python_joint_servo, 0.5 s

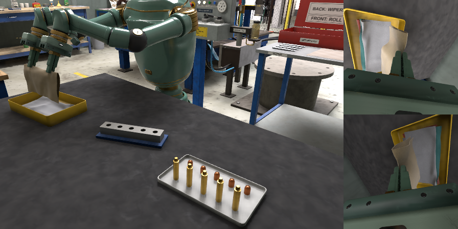R joints 89 10 -51 65 77 -108 -24, 734 -92 195, 47 8 -88, -87 -11 -48, 2. L joints 93 4 -59 63 77 -116 2, 717 58 197, 48 9 -87, 87 11 48, 2. Torso joints 193. Base. Camera 1099 1095 486, -65 -63 -44, -70 72 0
right.servo_j([1.556, 0.175, -0.896, 1.132, 1.348, -1.877, -0.411])
right.gripper.move(0.002)
left.servo_j([1.620, 0.071, -1.037, 1.104, 1.348, -2.017, 0.035])
left.gripper.move(0.002)
torso.move(0.193)
base.move(0.000, 0.000, 0.000)

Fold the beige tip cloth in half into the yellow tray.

right.servo_j([1.615, 0.051, -0.936, 0.780, 1.132, -1.551, -0.692])
right.gripper.move(0.003)
left.servo_j([1.673, -0.066, -1.100, 0.736, 1.126, -1.727, -0.140])
left.gripper.move(0.003)
